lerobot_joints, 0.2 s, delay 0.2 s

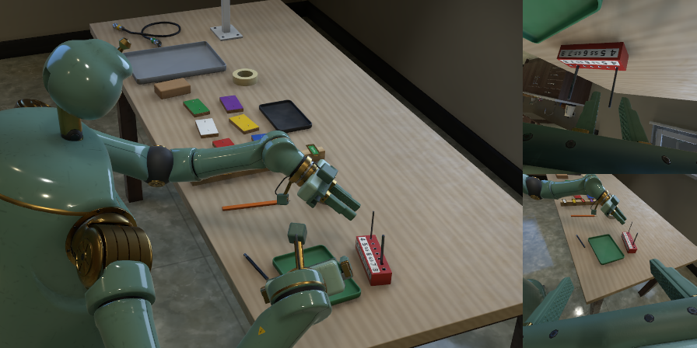R joints -7 59 65 121 -92 105 -89, 394 -393 278, 53 69 -50, 85 -39 35, 110. L joints 70 4 -46 72 -151 61 -22, 712 -68 103, 55 -64 -54, 75 66 -1, 28. Torso joints 185. Camera -163 -1235 1107, 41 74 -53, 88 -48 1
{"right_j1.pos": -6.9, "right_j2.pos": 59.3, "right_j3.pos": 64.5, "right_j4.pos": 121.3, "right_j5.pos": -92.4, "right_j6.pos": 105.4, "right_j7.pos": -89.0, "right_grip.pos": 100, "left_j1.pos": 69.8, "left_j2.pos": 4.4, "left_j3.pos": -45.6, "left_j4.pos": 72.2, "left_j5.pos": -150.7, "left_j6.pos": 60.7, "left_j7.pos": -21.9, "left_grip.pos": 26, "t1.pos": 185.0}

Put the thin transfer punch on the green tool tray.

{"right_j1.pos": -7.0, "right_j2.pos": 59.3, "right_j3.pos": 64.5, "right_j4.pos": 121.3, "right_j5.pos": -92.4, "right_j6.pos": 105.4, "right_j7.pos": -89.0, "right_grip.pos": 100, "left_j1.pos": 70.1, "left_j2.pos": 3.3, "left_j3.pos": -45.5, "left_j4.pos": 69.8, "left_j5.pos": -150.0, "left_j6.pos": 59.5, "left_j7.pos": -22.8, "left_grip.pos": 26, "t1.pos": 185.0}
